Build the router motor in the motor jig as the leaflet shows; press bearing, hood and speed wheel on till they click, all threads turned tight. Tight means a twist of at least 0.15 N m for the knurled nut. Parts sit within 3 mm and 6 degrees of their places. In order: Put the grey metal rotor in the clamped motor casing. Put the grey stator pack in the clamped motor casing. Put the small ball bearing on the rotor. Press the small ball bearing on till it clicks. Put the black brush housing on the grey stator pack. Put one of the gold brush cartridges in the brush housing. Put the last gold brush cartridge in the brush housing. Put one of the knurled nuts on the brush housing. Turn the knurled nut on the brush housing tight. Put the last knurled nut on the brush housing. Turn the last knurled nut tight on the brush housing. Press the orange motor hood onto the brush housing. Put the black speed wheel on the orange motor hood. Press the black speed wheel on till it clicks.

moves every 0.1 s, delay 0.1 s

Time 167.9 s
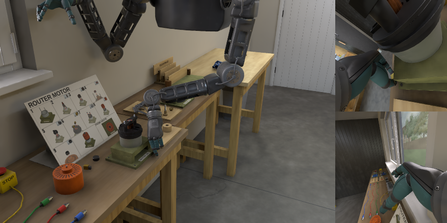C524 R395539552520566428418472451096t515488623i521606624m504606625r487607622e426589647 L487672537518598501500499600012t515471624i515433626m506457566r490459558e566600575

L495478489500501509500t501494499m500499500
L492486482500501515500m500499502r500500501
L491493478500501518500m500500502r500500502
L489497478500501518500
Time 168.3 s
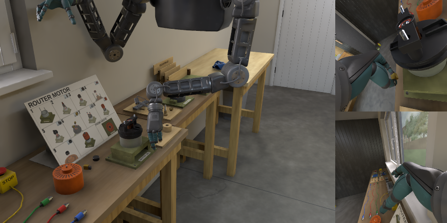C524 R395538552520566428418472451096t515488623i521606624m504606625r487607622e426589647 L485664534509600501502499600013t515472625i515433626m506456564r490458557e572600574

L489499478499501518500e515500488
L489499478499501518500
L490499477499501519500t500493498m500500501
L489499478500501519500
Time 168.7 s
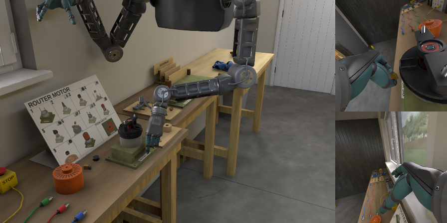C524 R395539552520566428418472451096t515488623i521606624m504606625r487607622e426589647 L479663523479598500504501600013t515472625i515433626m506456566r490458559e578600569

L490500478500502518500i501508498
L489499478500501518500i501507498
L489500478500501519500i501508498
L489500478500501519500i501507499
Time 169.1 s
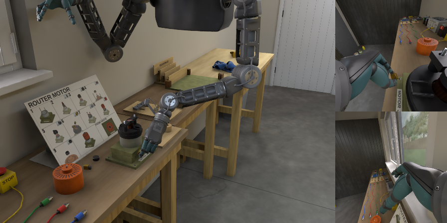C524 R395538552520566428418472451096t515488623i521606624m504606625r487607622e426589647 L473662513454589501505502600013t515472624i515433626m507456566r490458559e581599566

L489500477500501518500
L489500477500501518500
L489504477499501518500t501494499
L490511479499501517500t501493499i501508498
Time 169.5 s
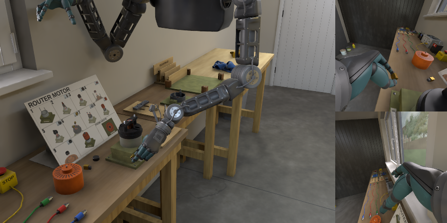C524 R395539552520566428418471451096t515488623i521606624m504606625r487607622e426589647 L468661504432573501506503600013t515472624i515433626m507456566r490458559e580599564

L493521487500501512500
L496527494500501506500t501492498i501509498
L499523499t501490498i501510498m500500499r500500499
L499515501t501489497i501511497m500499498r500500498
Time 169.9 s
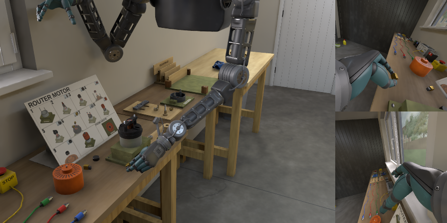C524 R395539552520566428418472451096t515488623i521606624m504606625r487607622e426589647 L464669497420560502507505600013t515472625i515433626m507456566r490458559e566599570

Lt501491498i501510498
L500502500t501494498i501507498
Lm500500501r500500501
hold
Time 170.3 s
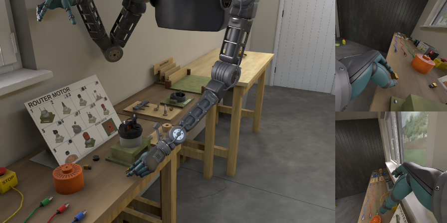C524 R395539552520566428418472451096t515488623i521606624m504606625r487607622e426589647 L464673498420559502507505600013t516472624i515433626m507455565r490458557e561599572

Lt500493499i501506499m500501502
hold
hold
hold
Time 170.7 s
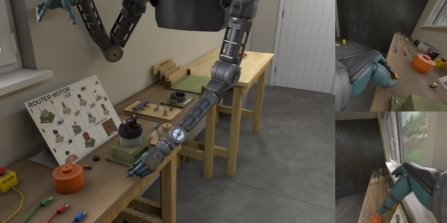C524 R395539552520566428418472451096t515488623i521606624m504606625r487607622e426589647 L464673498420560502507505600013t515472624i515433626m507456566r490458558e561599572

L500503500501499502500
L500505500502499504500
L499507500503499505500
L500507499502499504500
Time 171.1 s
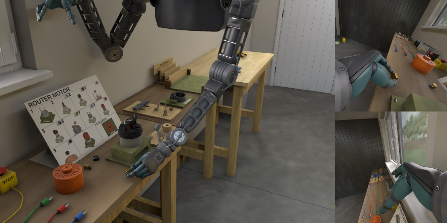C524 R395539552520566428418472451096t515488623i521606624m504606625r487607622e426589647 L464674498418556503506504600013t515472625i515433626m507456566r490458558e558598572

L500506500502499503500
L500505501501500502500
L500503500
hold
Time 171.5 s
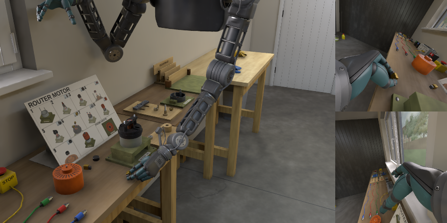C524 R395539552520566428418472451096t515488623i521606624m504606625r487607622e426589647 L464676498415553503505502600013t516472625i515433626m507456566r490458558e555597571

L500501500
hold
Lt500493498i501509498r500501501
Lt499491498i501510498m500499499r500501500
Lt500493498i501508498r500500499
Lt500498500i500502500m500500499r500499499
Lt500501500i500499500m500501501r500499500
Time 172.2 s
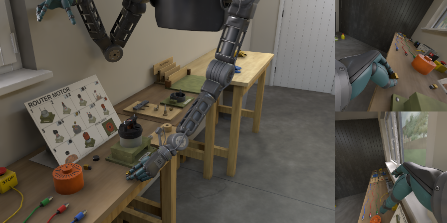C524 R395539552520566428418472451096t515488623i521606624m504606625r487607622e426589647 L464676498415553503505502600013t516472624i515433626m507455565r490458558e554597571

Lt500503500i500496500
Lt500505500i500494500
Lt499510500i500490500m500500504r500501504
Lt498510499i500491499m500500505r500501505
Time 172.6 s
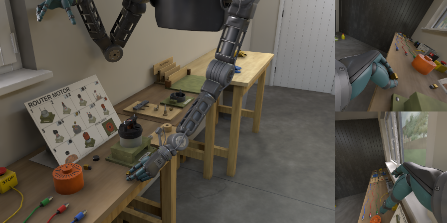C524 R395539552520566428418472451096t515488623i521606624m504606625r487607622e426589647 L464676498415553503505502600018t517476625i515429626m507456567r490458558e554597571

Lt498509499i500493499m500500506r500502506
Lt497506499i500499499
Lt497504500i500502500
Li500503500m500500501r500500501
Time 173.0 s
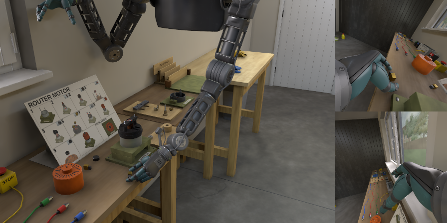C524 R395538552520566428418472451096t515488623i521606624m504606625r487607622e426589647 L464676498415553503505502600030t516485624i515423625m507457573r490460565e554597571

Lt497501501r500500501
hold
Lt497500500
Lt496499500
hold
Lt496498500
hold
Lt496497500
Lt495497500
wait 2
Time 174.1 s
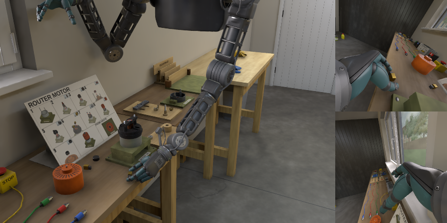C524 R395539552520566428418472451096t515488623i521606624m504606625r487607622e426589647 L464676498415553504505501600028t516483625i515424625m507457574r490460566e555597571

Lt495497499
Lt495496499
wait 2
L501490499t497493499i500504500e513503501
L501479498499500499500t499494500e528506500
L499470499498504497500t502496500i500504500
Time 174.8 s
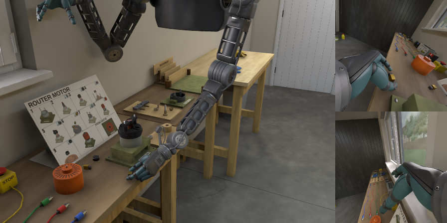C524 R395538552520566428418472451096t515488623i521606624m504606625r487607622e426589647 L464674497415553503505502600022t513479624i515426625m507457574r490460566e557598571

L496468501498509494500t502497500i500504500
L497477502498513491500t501498500
L499492502497515489500i500501500
L499500501497516489500t500495499i500505499m500500499r500500499
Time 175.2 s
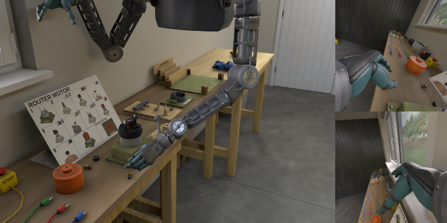C524 R395539552521566428418472451096t515488623i521606624m504606625r487607622e426589647 L463663498423562512519504598017t515475624i515430625m507457574r490460566e575598558

L498500500497516489500t500499500i499500500m500500501r501500500
L499499498496516488500t500496499i500504499m499500500r500500499
L498499499496516488500t500501500i500499500m499500501r500500501
L499500500496516488500t501496499i501504499m500500499r500500499
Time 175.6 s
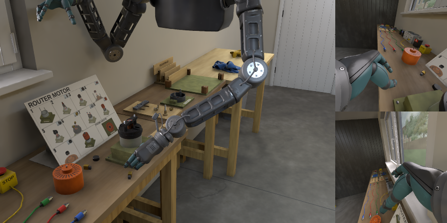C524 R395539552520566428418472451096t515488623i521606624m504606625r487607622e426589647 L463664498438575524541504591012t515472624i515433624m506457574r490460565e579587534

L499500500496516488500t501493499i501507499m500500497r500500497
L499500500494516489500t501491498i501509498
L498500501492516490500t499505501i499496501m500500502r500500502
L499501503492516491500m500500502
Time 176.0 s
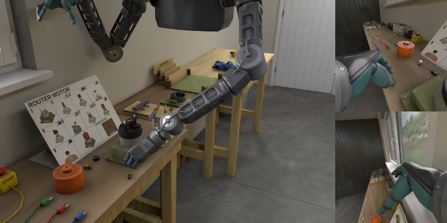C524 R395538552520566428418471451096t515488623i521606624m504606625r487607622e426589647 L463664498458585530561502579002t516465622i517440623m506457571r490460563e572572517

L499500501491516492500m500500502
L498499501491516492500m500499501
L498500502491516491500
L498500502491515491500m500500501
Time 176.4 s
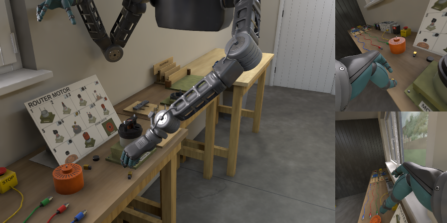C524 R395539552520566428418472451096t515488623i521606624m504606625r487607622e426589647 L463664498475593526578503563015t515474624i515432625m506457574r490460566e563562511

L499500502491515491500
L499500502490515493500
L498499501489515495500
L500500503489516496500
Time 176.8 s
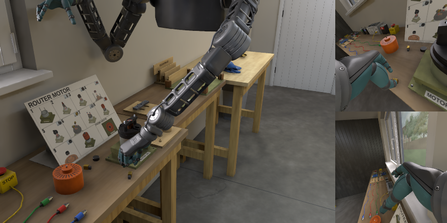C524 R395538552520566428418471451096t515488623i521606624m504606625r487607622e426589647 L463664498491598516590502544015t515474624i515432625m506457575r490460566e551552508

L499500503489516497500
L500501502488515497500
L499500503488515497500
L499500503488515497500
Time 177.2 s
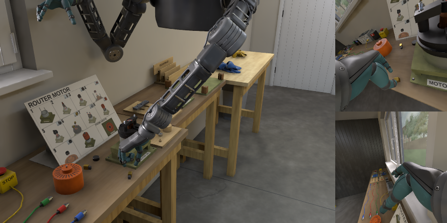C524 R395539552520566428418472451096t515488623i521606624m504606625r487607622e426589647 L463664499497600500598503522015t515474624i515432625m506457575r490460566e548549509

L500500502489515498500
L500500502490514498500
L500500501491511498500e493494501
L500500501494508499500
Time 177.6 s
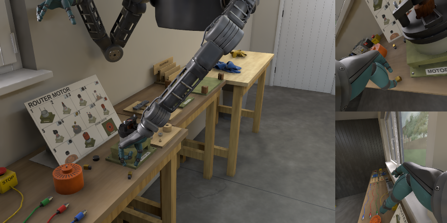C524 R395539552520566428418472451096t515488623i521606624m504606625r487607622e426589647 L463664499499599484600501500015t515474624i515432625m506457575r490460566e545547509

L500501501497505499500
hold
hold
L501500499499500500500
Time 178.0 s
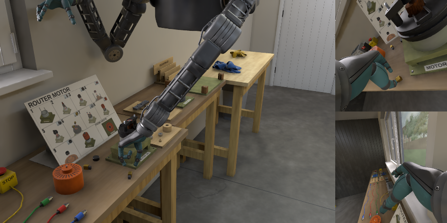C524 R395538552520566428418471451096t515488623i521606624m504606625r487607622e426589647 L463664499499598480600499494015t515474624i515432625m506457575r490460566e543546509

L500500500
L500500501500500500500
hold
hold
L499506498
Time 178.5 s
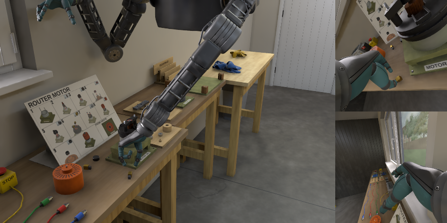C524 R395539552520566428418472451096t515488623i521606624m504606625r487607622e426589647 L463664499499598479600499494015t515474624i515432625m506457575r490460566e544546509

L498513497
L498519498500500501500
L499519499
L501515499
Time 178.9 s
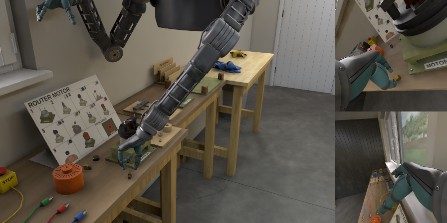C524 R395539552520566428418472451096t515488623i521606624m504606625r487607622e426589647 L462669498499598479600500494015t515474624i515432625m506457575r490460566e543551512

L499509500
L500505500
hold
hold
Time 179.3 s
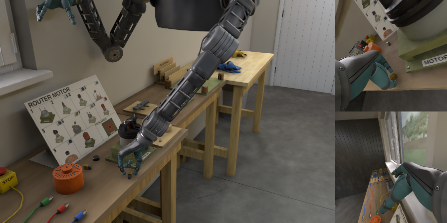C524 R395539552520566428418472451096t515488623i521606624m504606625r487607622e426589647 L463674498499598479600500494015t515474624i515432625m506457575r490460566e543556514

hold
Lt501496500i500503500
hold
Lt500496500i500503500
Lt500497500i500503500
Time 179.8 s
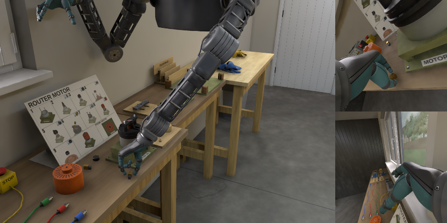C524 R395539552520566428418472451096t515488623i521606624m504606625r487607622e426589647 L463674498499598479600500494012t515472624i515433625m506457575r490460566e543556514

Lt500497500i500503500
Lt500497500i500503500
Lt500497500i500504500
Lt500497500
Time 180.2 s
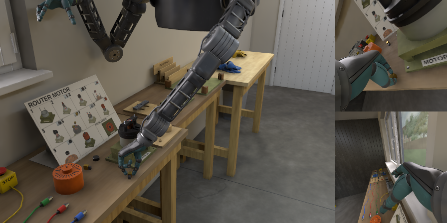C524 R395539552520566428418472451096t515488623i521606624m504606625r487607622e426589647 L463674498499598479600500494006t515468624i516437625m506457575r490460566e543556514

Lt500497500i500504500
Lt499497500i500504500
Lt500501500i500501500
Lt500496499i500504499m500500499r500500499
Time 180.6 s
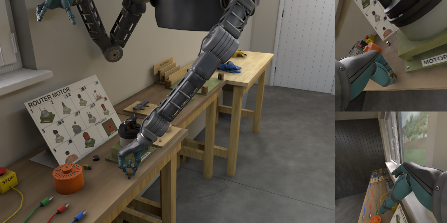C524 R395539552520566428418472451096t515488623i521606624m504606625r487607622e426589647 L463674498499598479600500494002t515466624i516440626m506457575r490460566e543556514

Lt501492497i501508497m500500497r500500497
Lt501489496i501510496
Lt501490497m500500497r500500497
Lt501489497i502510497m500500497r500500497
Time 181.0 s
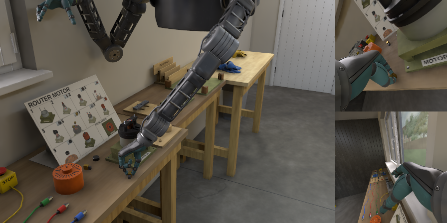C524 R395539552520566428418472451096t515488623i521606624m504606625r487607622e426589647 L463674498499598479600500494001t515465624i516441625m506457572r490460563e543556514

Lm500500497r500500497
Lm500500497r500500497
Lt501490497m500500497r500499497
L500498500
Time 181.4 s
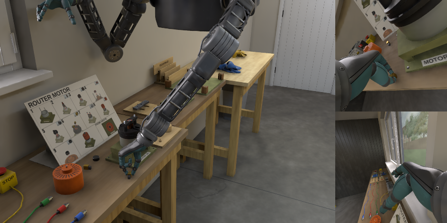C524 R395539552520566428418472451096t515488623i521606624m504606625r487607622e426589647 L463674498499598479600500494000t515464624i516441625m506456568r490460560e543556514

L499490500m500500497r500499498
L500480499
L501472499m500500497r500499498
L501468499
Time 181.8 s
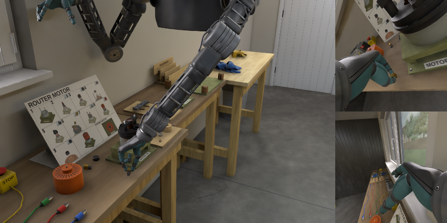C524 R395538552520566428418472451096t515488623i521606624m504606625r487607622e426589647 L462668498498598479600500494001t515464624i516441625m507456565r490458557e544552512

L500465500
L500465500t502490497m500499499r500499499e504468488
L501465500e507470489
L500465501e506472491
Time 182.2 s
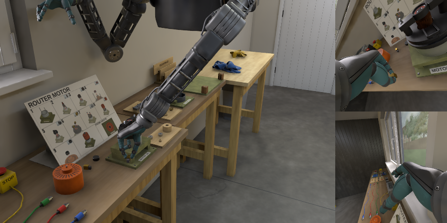C524 R395539552520566428418472451096t515488623i521606624m504606625r487607622e426589647 L463653498498598479600500494001t516464624i516441625m507456563r490457556e545538506

L500464501500499500500e507472492
L499464503500497500500e509475493
L497467509500492500500e511484494
L494470517500487500500e513496495
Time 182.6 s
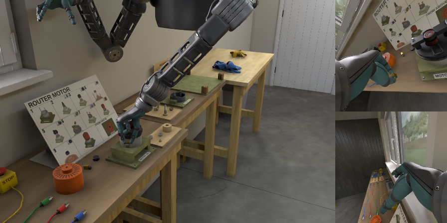C524 R395539552520566428418472451096t515488623i521606624m504606625r487607622e426589647 L462638499499598479600501497001t516464624i516441625m507455563r490457555e549527502

L494477522500483499500e512509497
L494483523500481499500e505514500
L493487525500481500500e495511503
L493486525500481501500e487506505
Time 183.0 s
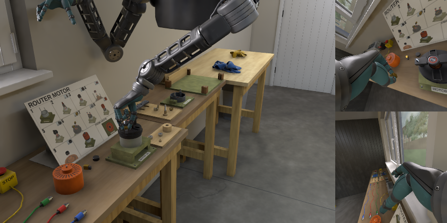C524 R395539552520566428418472451096t515488623i521606624m504606625r487607622e426589647 L460629508505598480597500523001t516464624i516441625m507455563r490457555e553528501

L493485524500480501500e486508506
L493486524500480500500e489517507
L493487524500481500500e485517509
L493486523500481500500
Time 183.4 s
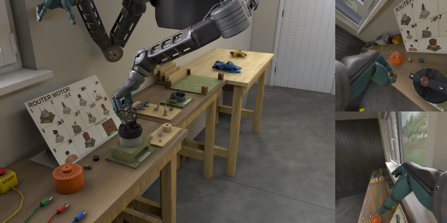C524 R395538552520566428418472451096t515488623i521606624m504606625r487607622e426589647 L457622519510598482587500550001t516464624i516441625m507455563r490457555e549533503

L493486523500481500500
L493486524500480500500
L493486524500480499500
L493486524500481499500
